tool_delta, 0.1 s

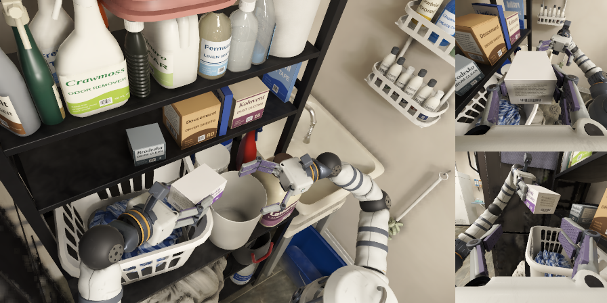R 152 713 463, -90 -5 -44, -43 -9 90, 103. L 1 651 399, 57 41 71, 78 0 -63, 68. Camera 1989, 10 78 62, 99 -12 0

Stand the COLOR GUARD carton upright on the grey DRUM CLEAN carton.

R520516510516509506500 L512526521491504509491
